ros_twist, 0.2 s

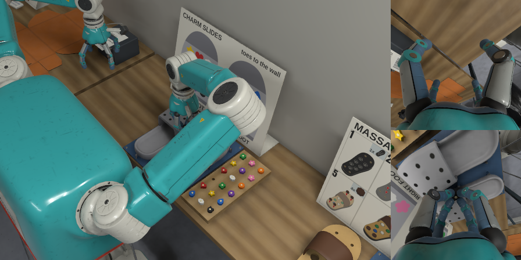R 394 -26 114, -1 0 -100, -36 93 0, 11, tips 0 -12 123, 12 0 123, 0 12 123, -14 0 124. L 346 350 157, -1 0 -100, 6 -100 0, 109, tips 0 61 123, 61 0 123, 0 -61 123, -61 0 123. Base. Camera -151 -773 1075, 42 54 -73, 78 -62 -1

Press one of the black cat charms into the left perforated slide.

right_twist: {linear: {x: 0.011, y: 0.164, z: -0.005}, angular: {x: -0.02, y: 0.02, z: -0.07}}
right_gripper: {position: 0.000}
right_thumb: {thumb_x: 0.000, thumb_y: 0.000, thumb_z: 0.000}
right_index: {index_x: 0.000, index_y: 0.000, index_z: 0.000}
right_middle: {middle_x: 0.000, middle_y: 0.000, middle_z: 0.000}
right_ring: {ring_x: 0.000, ring_y: 0.000, ring_z: 0.000}
left_twist: {linear: {x: 0.000, y: 0.000, z: 0.000}, angular: {x: 0.00, y: 0.00, z: 0.00}}
left_gripper: {position: 0.108}
left_thumb: {thumb_x: 0.000, thumb_y: 0.000, thumb_z: 0.000}
left_index: {index_x: 0.000, index_y: 0.000, index_z: 0.000}
left_middle: {middle_x: 0.000, middle_y: 0.000, middle_z: 0.000}
left_ring: {ring_x: 0.000, ring_y: 0.000, ring_z: 0.000}
cmd_vel: {linear: {x: 0.000, y: 0.000}, angular: {z: 0.00}}
